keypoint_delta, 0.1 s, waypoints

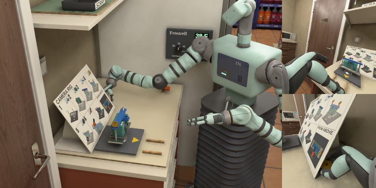R -197 914 1578, 27 74 -62, -92 0 -39, 14, tips 13 20 104, 14 56 105, 6 37 58. L 235 769 1175, -73 45 52, 66 25 71, 81, tips 13 10 103, 18 -89 104, 3 -89 105. Base. Camera 952, 0 48 88, 100 1 0

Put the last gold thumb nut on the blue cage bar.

R509478544488498494513498504t501513497i501488496m500500497 L501500499499500501499500501 B500500500
